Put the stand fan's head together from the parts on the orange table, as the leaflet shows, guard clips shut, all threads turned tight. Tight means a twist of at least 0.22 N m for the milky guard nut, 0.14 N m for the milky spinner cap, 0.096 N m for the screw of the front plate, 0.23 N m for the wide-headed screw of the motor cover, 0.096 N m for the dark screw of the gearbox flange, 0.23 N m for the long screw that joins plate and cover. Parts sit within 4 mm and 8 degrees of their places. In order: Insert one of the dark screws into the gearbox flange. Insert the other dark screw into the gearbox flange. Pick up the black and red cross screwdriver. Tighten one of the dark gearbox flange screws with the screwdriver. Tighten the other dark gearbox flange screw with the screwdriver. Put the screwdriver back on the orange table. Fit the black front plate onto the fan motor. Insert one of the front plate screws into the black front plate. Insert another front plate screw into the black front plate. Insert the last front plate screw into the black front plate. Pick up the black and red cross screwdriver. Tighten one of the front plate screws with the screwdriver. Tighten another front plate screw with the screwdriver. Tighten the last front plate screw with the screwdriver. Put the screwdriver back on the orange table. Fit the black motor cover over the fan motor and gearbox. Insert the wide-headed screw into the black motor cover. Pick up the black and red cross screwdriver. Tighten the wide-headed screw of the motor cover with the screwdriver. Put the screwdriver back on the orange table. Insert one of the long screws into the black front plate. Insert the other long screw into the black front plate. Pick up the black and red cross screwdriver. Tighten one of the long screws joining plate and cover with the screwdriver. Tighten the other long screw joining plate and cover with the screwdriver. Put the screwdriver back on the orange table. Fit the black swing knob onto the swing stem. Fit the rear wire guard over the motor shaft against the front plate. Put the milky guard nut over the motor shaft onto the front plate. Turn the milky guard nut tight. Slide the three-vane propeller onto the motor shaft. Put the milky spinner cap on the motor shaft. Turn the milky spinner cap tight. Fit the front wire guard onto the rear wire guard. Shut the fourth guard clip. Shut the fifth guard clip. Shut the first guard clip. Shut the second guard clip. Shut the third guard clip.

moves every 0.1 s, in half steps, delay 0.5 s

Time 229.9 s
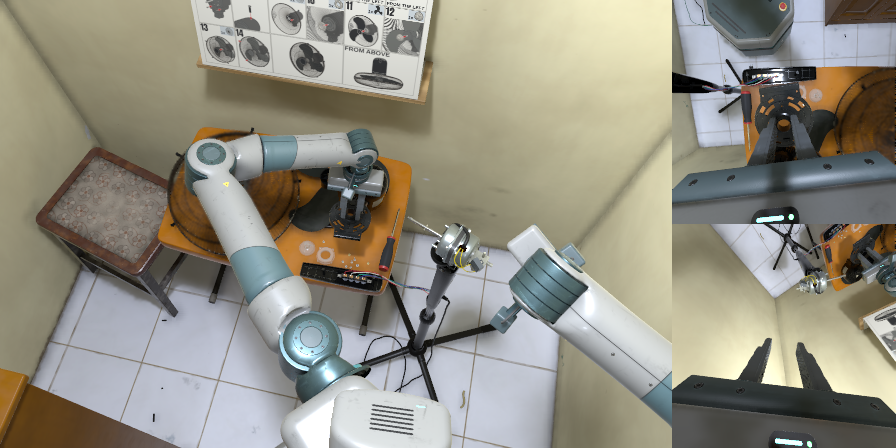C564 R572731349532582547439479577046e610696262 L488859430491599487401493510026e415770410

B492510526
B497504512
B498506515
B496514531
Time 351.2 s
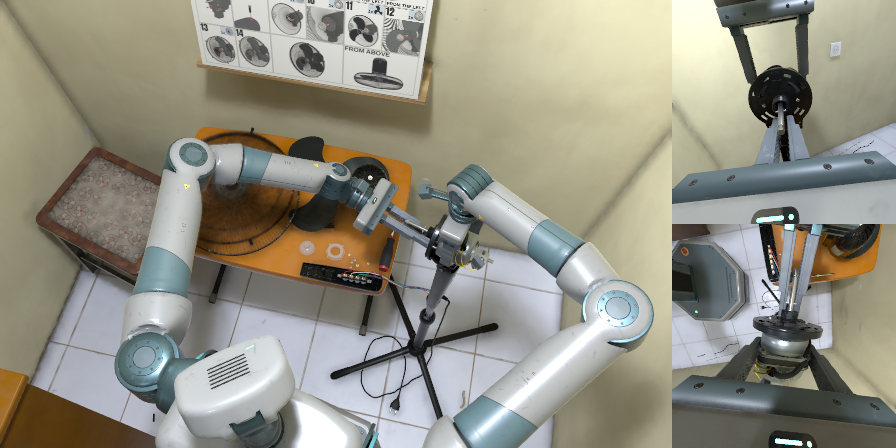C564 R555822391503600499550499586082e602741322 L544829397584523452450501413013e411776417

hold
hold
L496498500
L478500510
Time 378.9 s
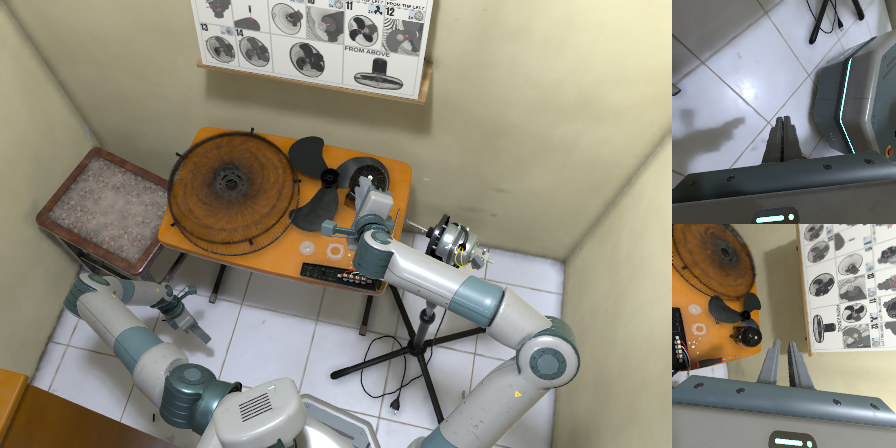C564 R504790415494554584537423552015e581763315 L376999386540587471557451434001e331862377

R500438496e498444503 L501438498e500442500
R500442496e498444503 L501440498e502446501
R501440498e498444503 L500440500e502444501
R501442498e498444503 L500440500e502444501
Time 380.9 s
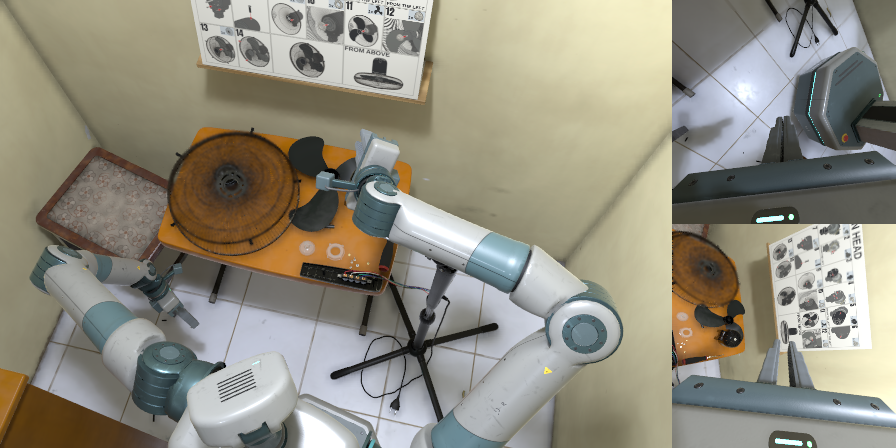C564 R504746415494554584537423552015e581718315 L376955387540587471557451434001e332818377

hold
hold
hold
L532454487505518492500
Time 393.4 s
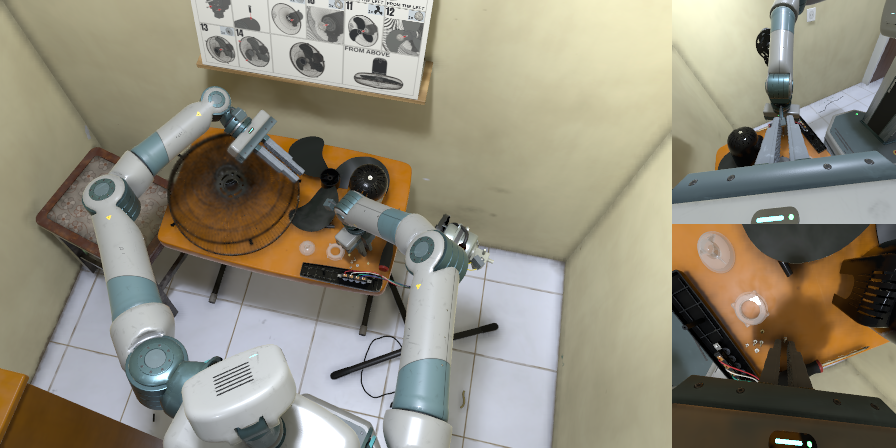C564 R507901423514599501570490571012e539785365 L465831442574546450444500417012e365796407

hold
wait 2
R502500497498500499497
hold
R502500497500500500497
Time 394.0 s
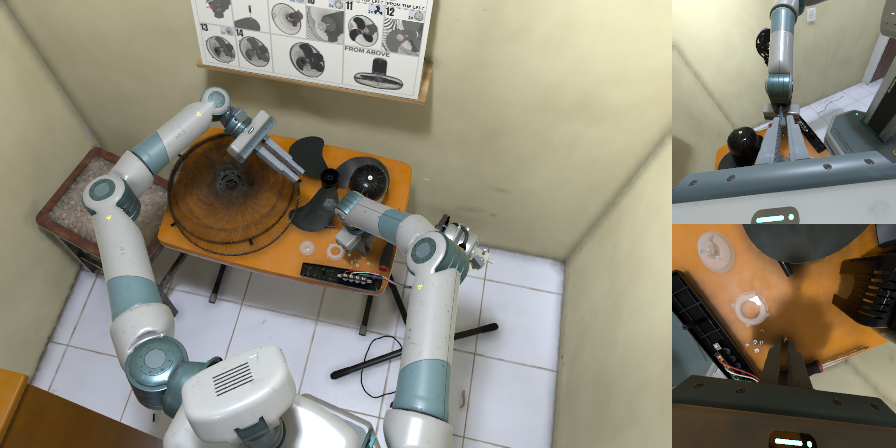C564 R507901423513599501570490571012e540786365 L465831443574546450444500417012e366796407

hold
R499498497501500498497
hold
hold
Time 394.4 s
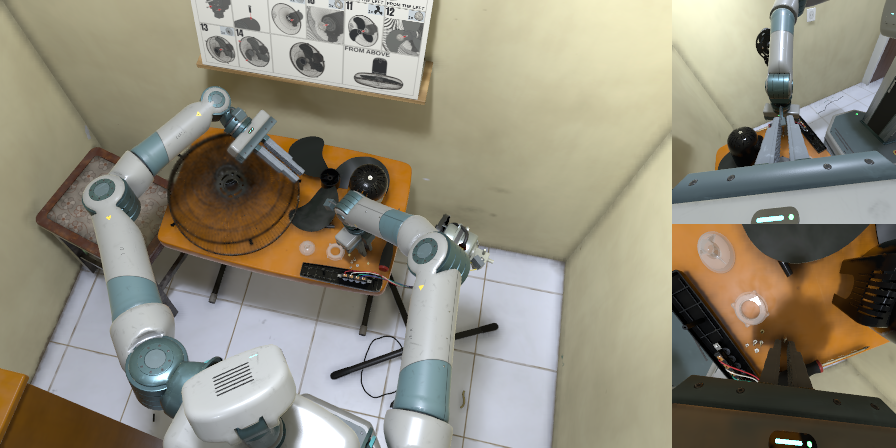C564 R507901423513599501570490571008e540787365 L465831442574546450444500417012e365796407

hold
hold
hold
hold
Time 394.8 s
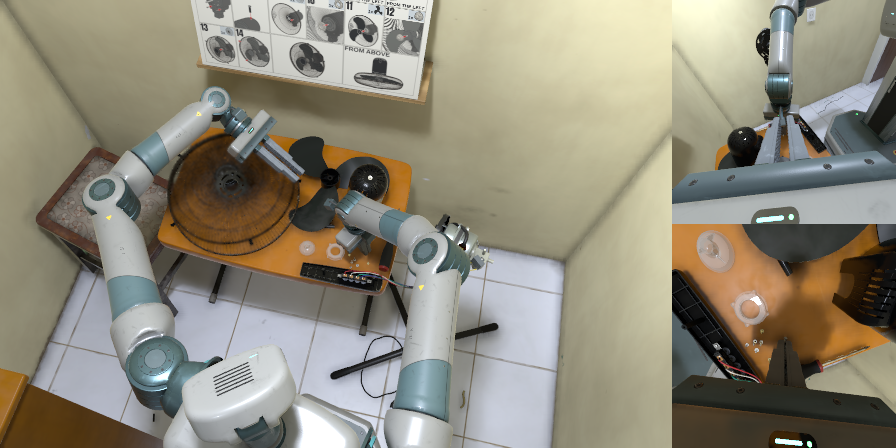C564 R507901423514599501570489571000e540786365 L465831442574546450444500417012e366796407

R501498498
hold
hold
hold
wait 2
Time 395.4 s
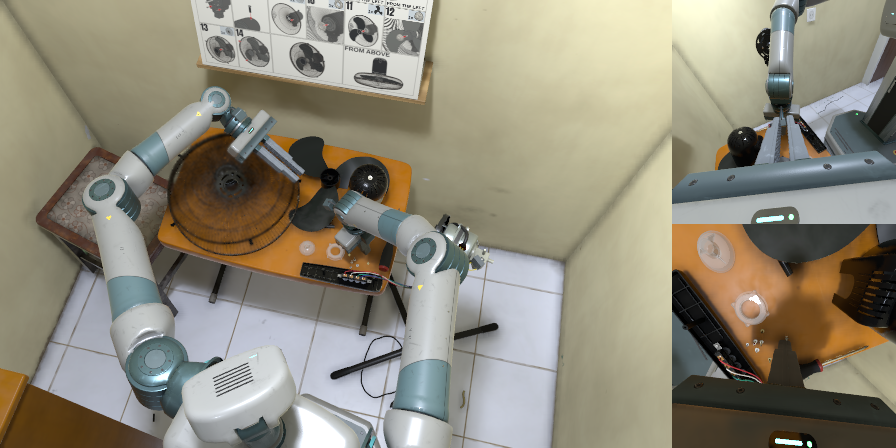C564 R507901423514599501570489571000e540786365 L465831442574546450444500417012e366796407

R499492497497498501500
R501484498494492501512e503516499
R502480504486480500500e497540498
R506480506476468501500e478556501
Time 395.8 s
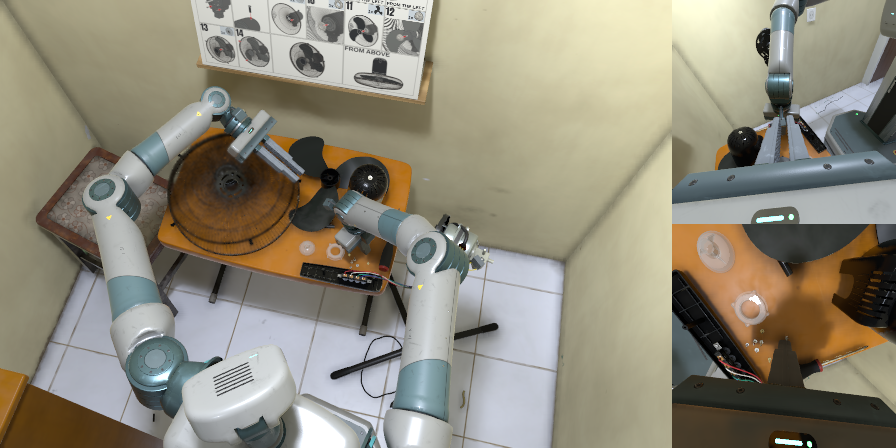C564 R507901423514599501570489571000e540786365 L465831443574546450444500417012e365796407

R507486504477472500500
hold
R502496497493492500500
hold
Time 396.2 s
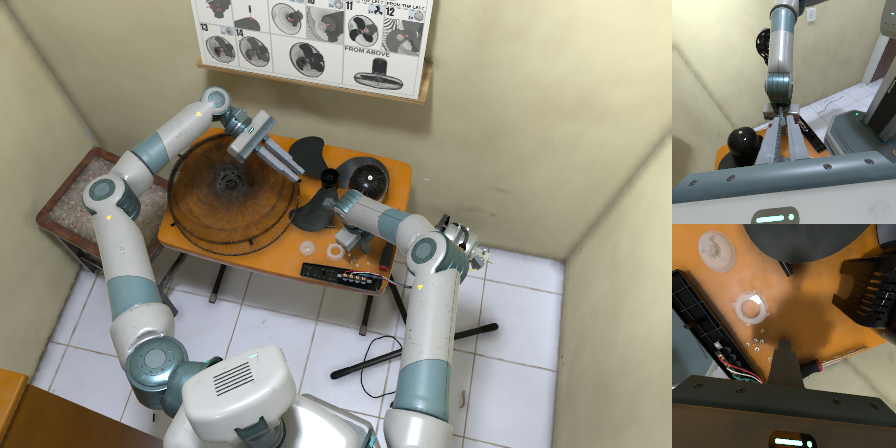C564 R507900423514599499568491573012e541788365 L465831443574546450444500417012e365796407

hold
hold
hold
R499498497
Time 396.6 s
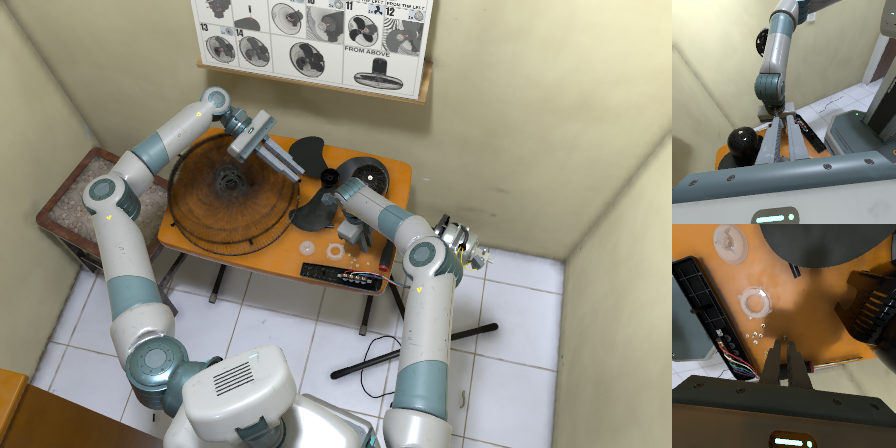C564 R508898424515598490558499582012e538793365 L465831443574546450444500417012e365796407

hold
R500498496
R500498496
hold
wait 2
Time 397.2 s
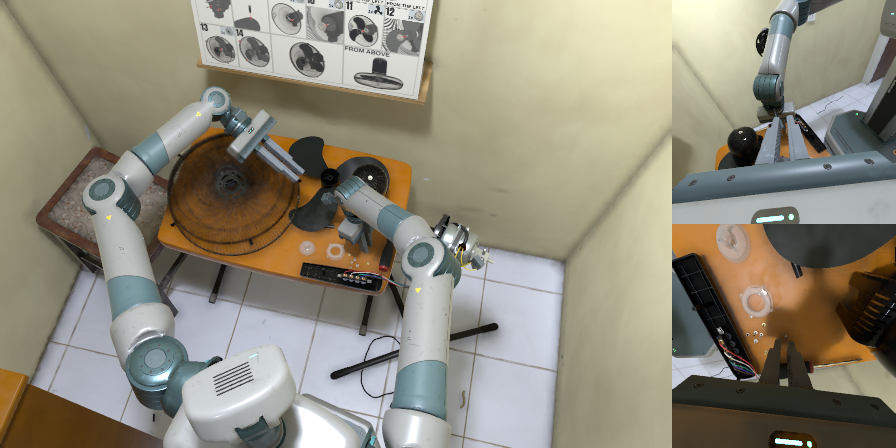C564 R508898424515598490557500582012e537793365 L465831443574546450444500417012e365796407

Re483490504
Re475478506
Re470472507
Re465470507
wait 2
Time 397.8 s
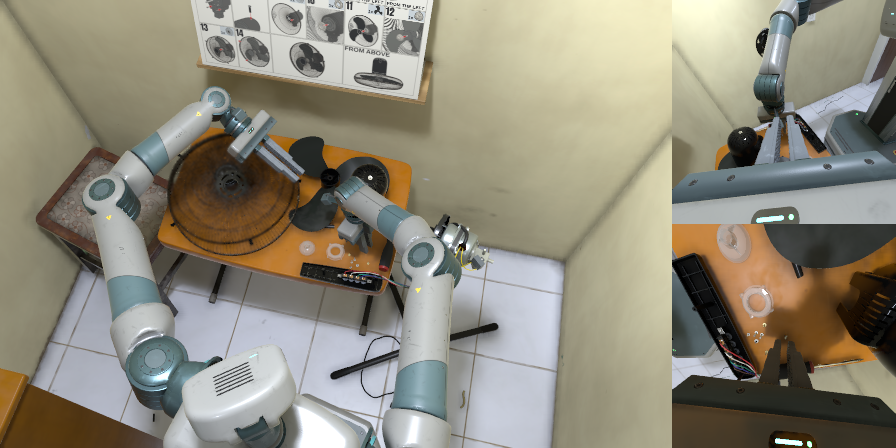C564 R508898424514598490557500582012e537792365 L466831443574546450444500417012e365796407

hold
hold
hold
R501506498
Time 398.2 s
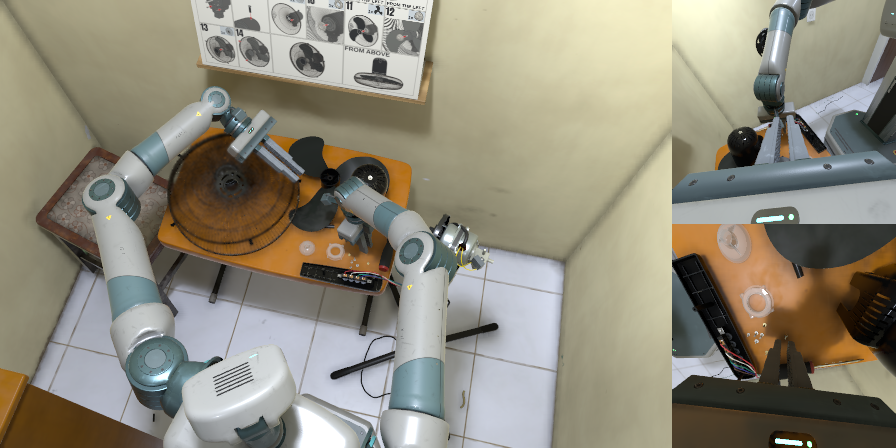C564 R508898424515598490557500582012e533787366 L465831443574546450444500417012e365796407

R501514498502498501500
R501520498e498534499
R501520498502496501500e501538498
R501514498
R502508497500498500500
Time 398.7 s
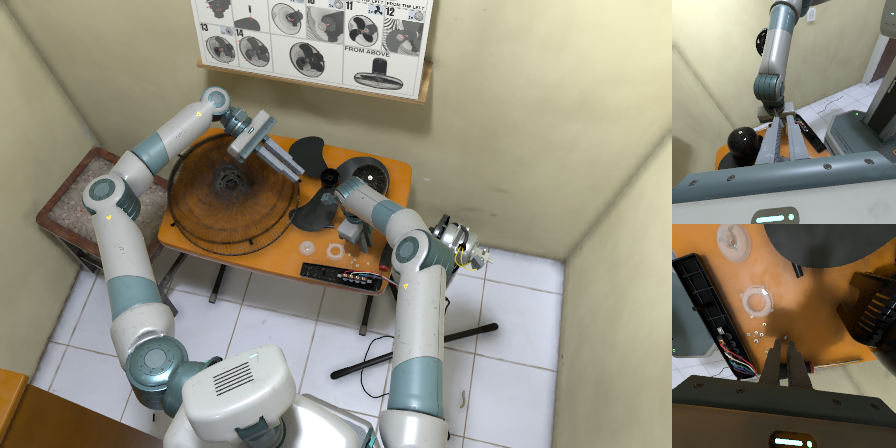C564 R508898424515598490557500582012e533786366 L466831443574546450444500417012e365796407

hold
hold
hold
R499502497
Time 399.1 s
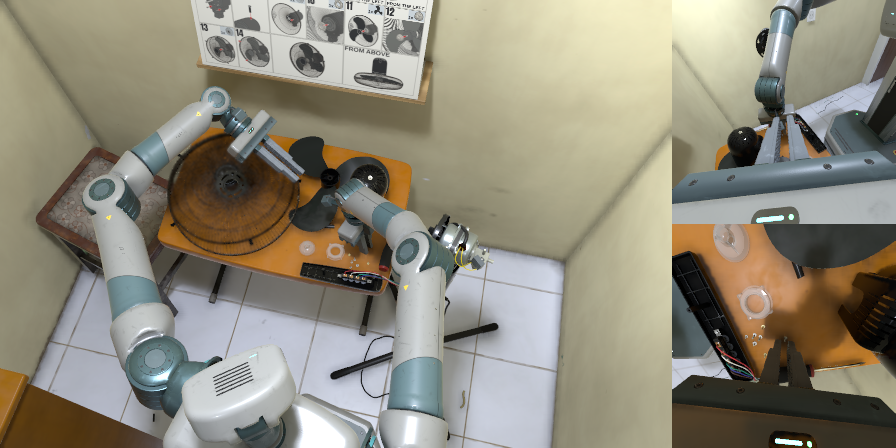C564 R508901424514599490556500583012e533790366 L465831443574546450444500417012e365796407

R500500496e497514501
Re501514498
hold
hold
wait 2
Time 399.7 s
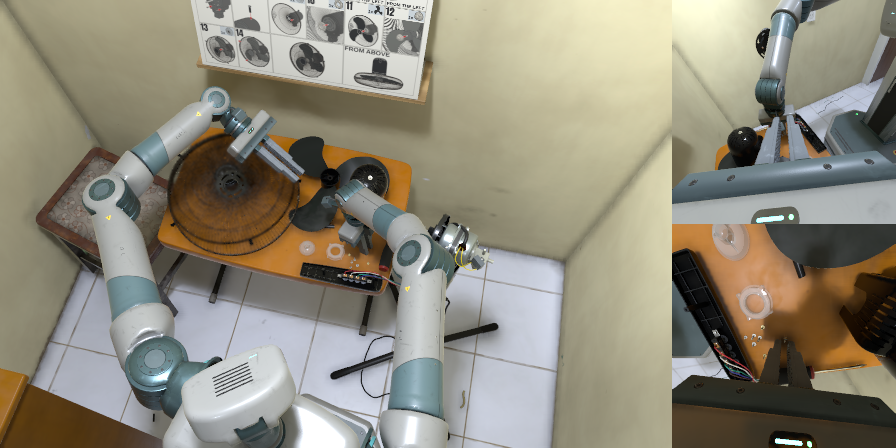C564 R508901424514599490556500583012e533791366 L465831442574546450444500417012e366796407

R500500496500500500497
hold
R500500496500500500497
hold
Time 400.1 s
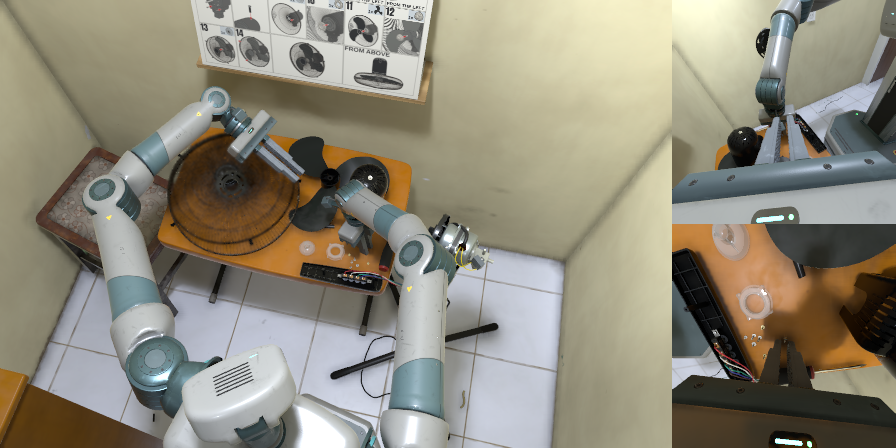C564 R508901424514599491555500583012e534791366 L465831443574546450444500417012e365796407

R499500497500500500497
hold
hold
hold
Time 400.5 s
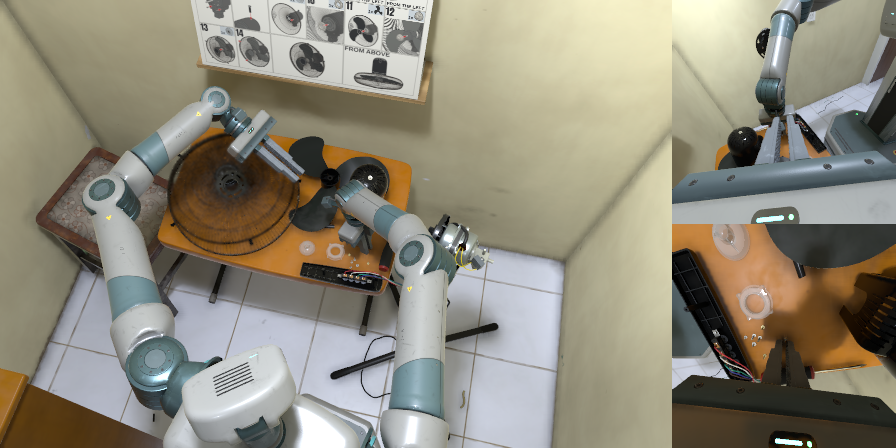C564 R508901424514599491556500583002e534791366 L465831442574546450444500417012e365796407

R499478494e504496500
R497454493e516488501
R495428492e533480497
R495412490500500500500e533466497
R493400484498500499500e528452496
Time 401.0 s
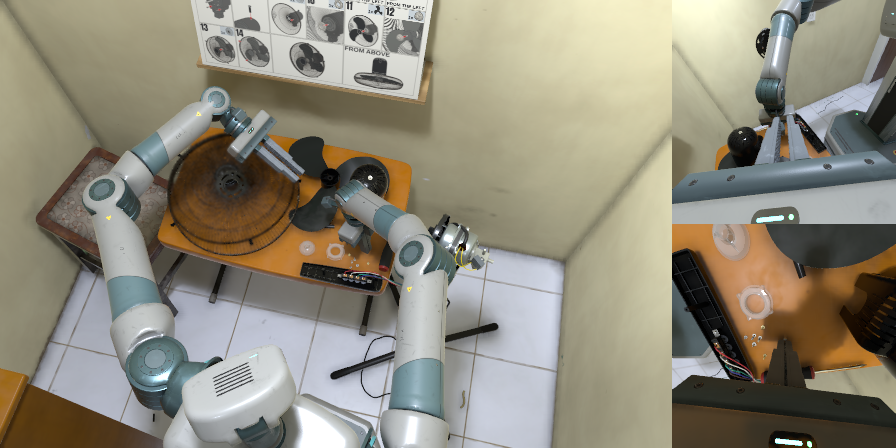C564 R508901424514599491556500583001e534791366 L465831442574546450444500417012e366796407

R496390481498500496500 L503500495
R492384479 L523514482498500499500
R492382476498502496500 L544528466499500497500
R493384474496502495500 L562540454498500496500
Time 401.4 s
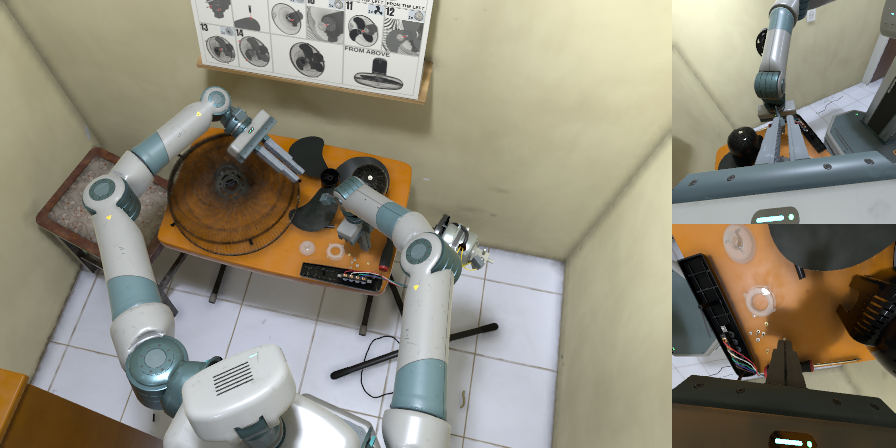C564 R507893423514599491555500583001e539787365 L466831443574546450444500417012e365796407

R493384474 L570546449498500496500
R492384476496500495500 L571548447498500496500
R493388477 L572548448498500496500
R496418481 L572548448498500496500
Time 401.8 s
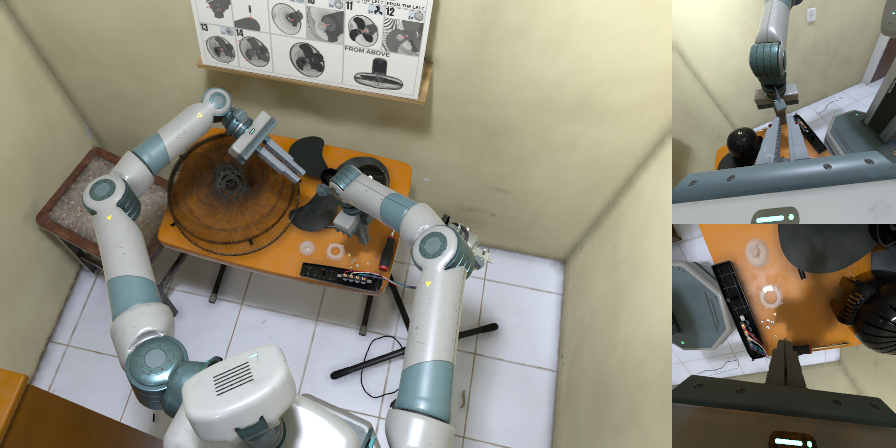C564 R506876420516598490556499583001e543775365 L468833441574545450444500417012e366797407

R499452487 L571546450498500496500
R500480493498500499500 L566542451498500496500
L560536457
L555530461
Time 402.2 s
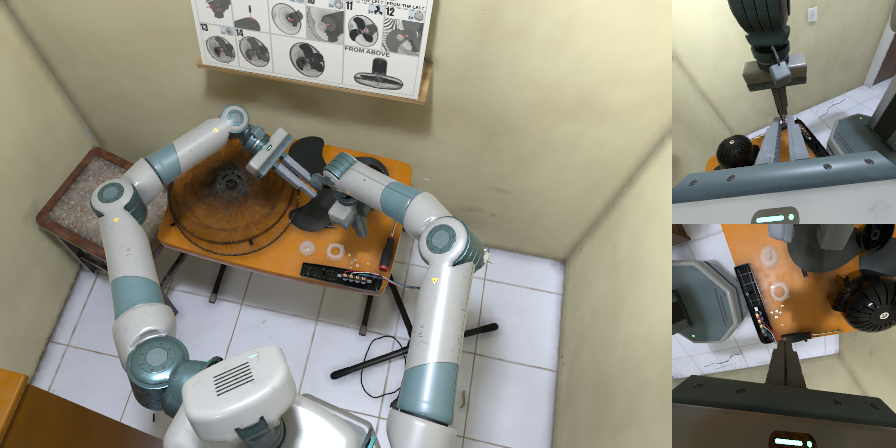C564 R504858417518598488556499583001e544763363 L479840433575543449444500417012e369802407

L548524464
L536516473
hold
hold
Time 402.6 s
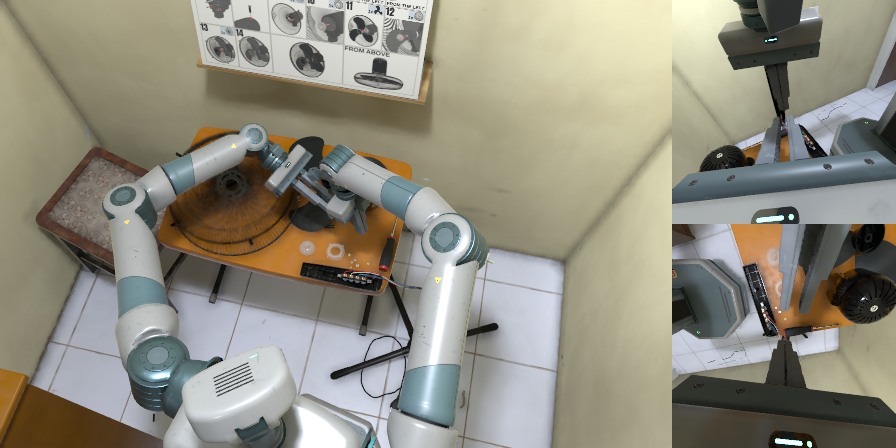C564 R504852416519597488556500583001e544759362 L490847426575541448443500418012e373808407

hold
L502498497
hold
hold
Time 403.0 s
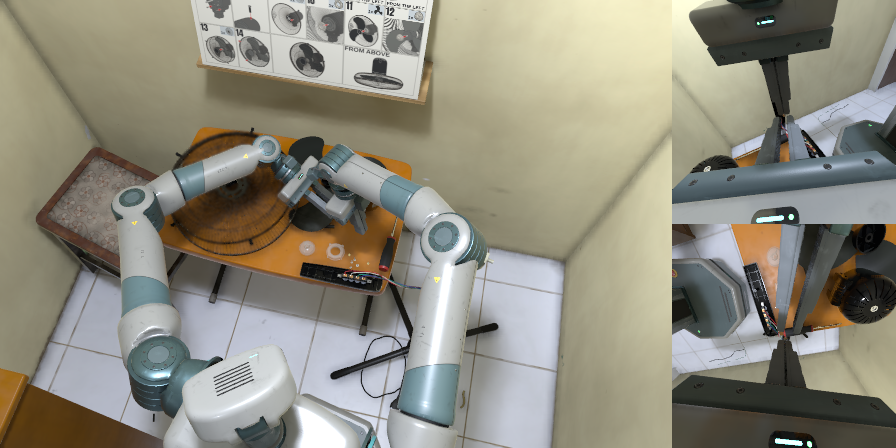C564 R504852416519597487556500583001e544759362 L496851421575541448444500417012e376810408

hold
R504498498
hold
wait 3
L507504493
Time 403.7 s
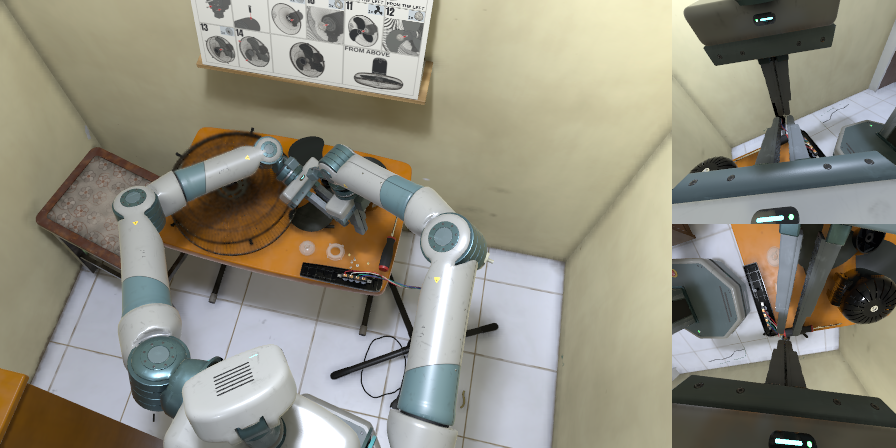C564 R504852416519597487556500583001e544759362 L496851421575541449444500417012e376810408

L512512489
L517516485
L518514486
L515508488
hold
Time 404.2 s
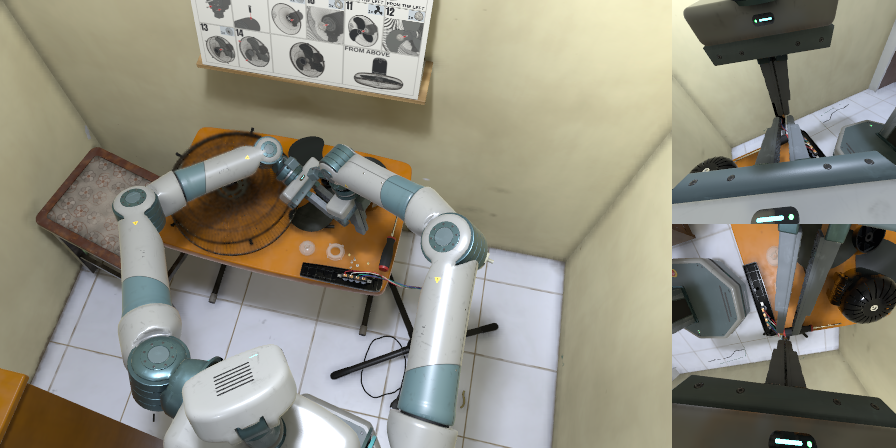C564 R504852416519597487556500583001e544759362 L496851421575541449444500417012e376810408

hold
hold
hold
L503500495
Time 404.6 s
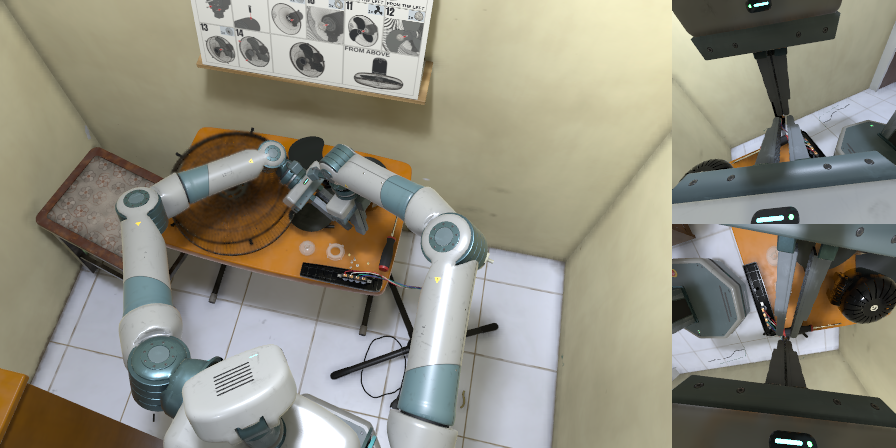C564 R504852416519597487556500583001e544759362 L499854419575541448444500417012e378812408

L507500493
L507500493
L506500494
hold
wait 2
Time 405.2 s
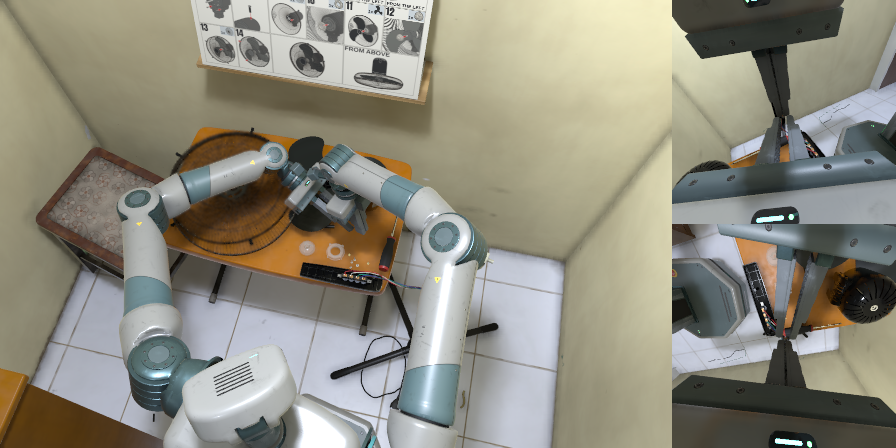C564 R504852416519597487556500583001e544759362 L499854419575541449444500417012e378812408

L501498498500498500497
hold
L499498497500500500497
hold
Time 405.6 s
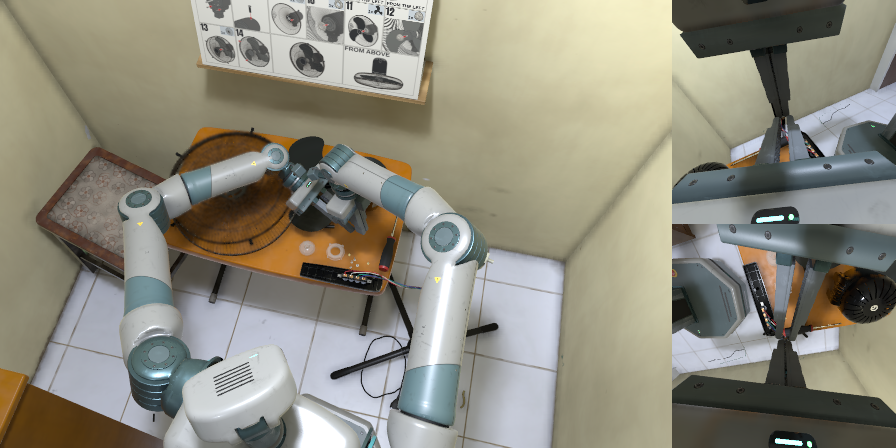C564 R504852416519597487556500583001e544759362 L500854418575541448444500417012e378812408

hold
hold
R501498498500500500512
hold
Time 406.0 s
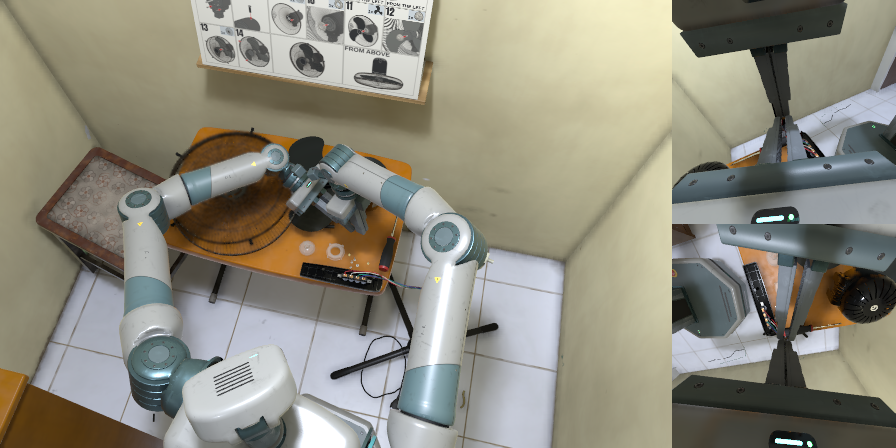C564 R504852416519597487556500583001e544759362 L500854418576541449444500417005e378812408

hold
hold
hold
hold
hold
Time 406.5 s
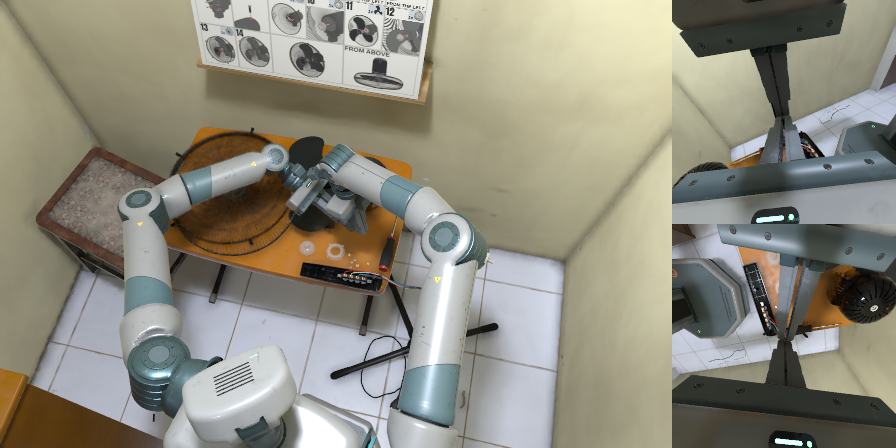C564 R504852416519597487556500583013e544760362 L500854418576541449444500417005e378812408

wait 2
R502492497500500500503 L501494498
R506466494 L502480501499498497500
R516434489501500503518 L512460500499498494500
R546408475500498507500e555440468 L545436485496496491500
R577394461500494512524 L583416465494494487500
R604386450500492514500 L613404448491492485500
R612382445501490517529 L625400439491490485500
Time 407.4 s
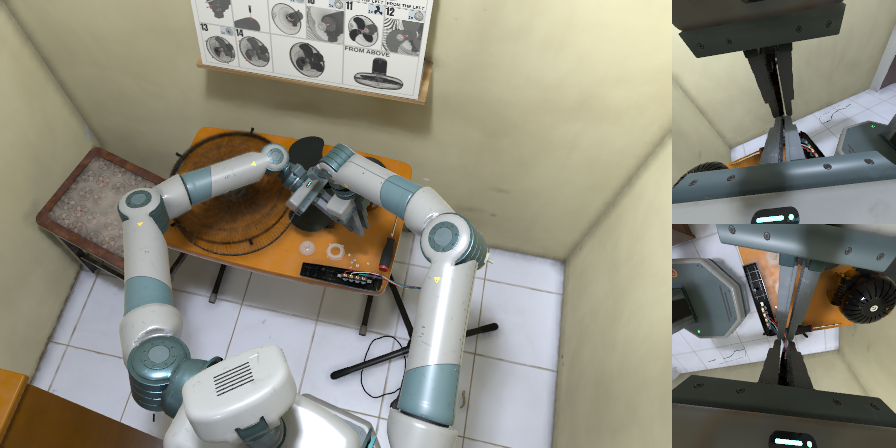C564 R504852416519597487556500583016e544759362 L500854418576541449444500417005e378812408

R609376446506490518500 L624410438491490485500
R604372447510490518523 L615426440492492486500
R604372447512492515500 L602452443
R610378444513494513500e608450388 L588472449
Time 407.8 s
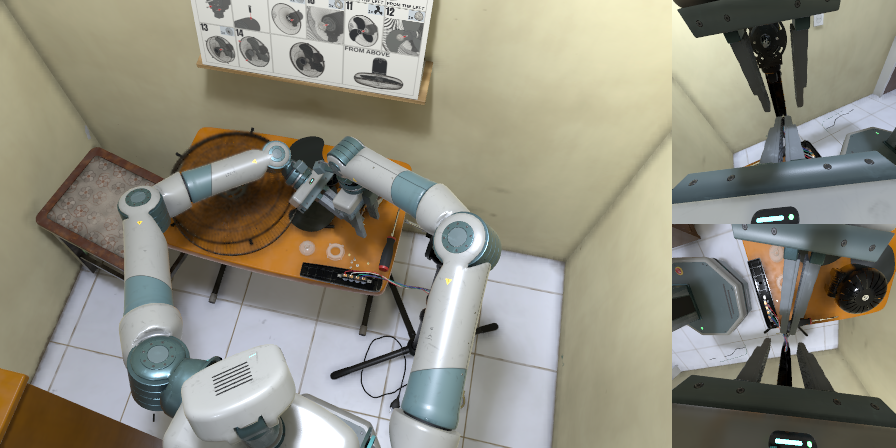C564 R511838412516598488554502584058e556748355 L507845416579536449446501416005e381811409

R620394436512498507500 L561486463
R625416432508502505500
R605466441506504501500
R577510456503504499503 L503498495
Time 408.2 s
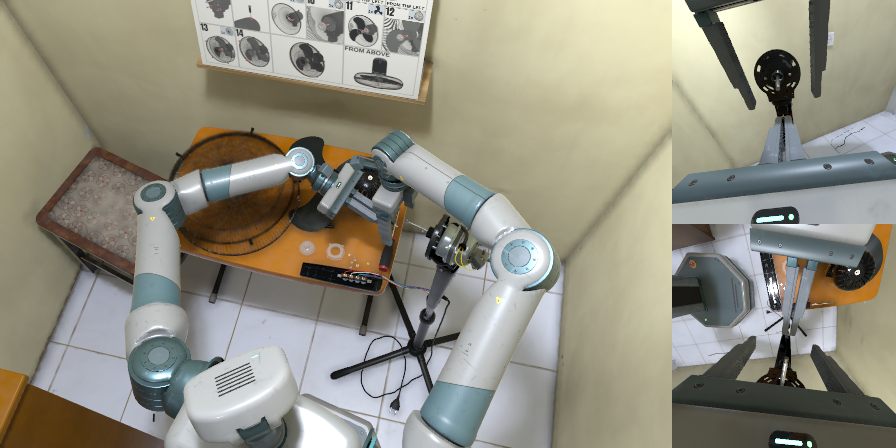C564 R529819404507599492550503587110e577738339 L526832407583527452450501414005e391810412

R544528475
R520522487
R506510494
R500502496
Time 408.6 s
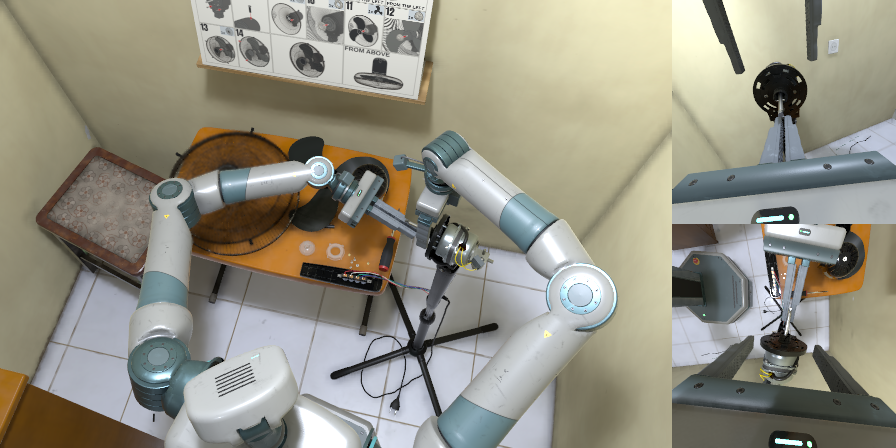C564 R547803395502600499548500587110e592733321 L536829402584526452450501413005e397810412

hold
hold
hold
hold
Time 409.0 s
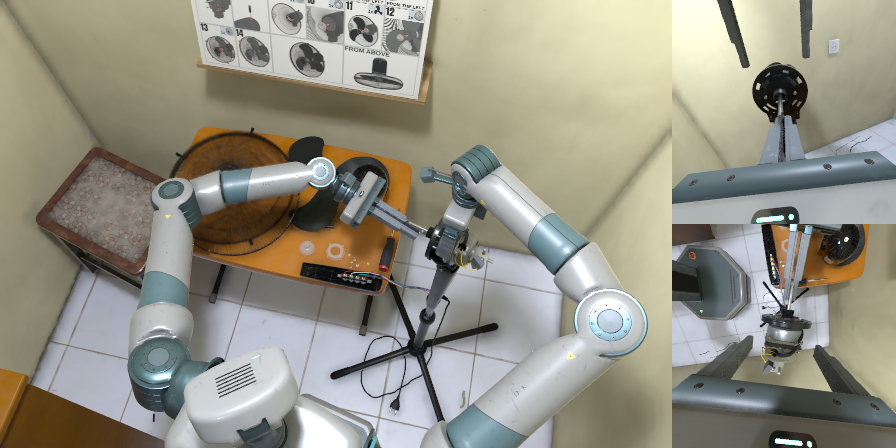C564 R555806391502600500550499587113e597735317 L536829402584525452450501413005e397810412

hold
hold
R497498498 L498498499
hold
hold
R498498499
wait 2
R499518497 L506498494
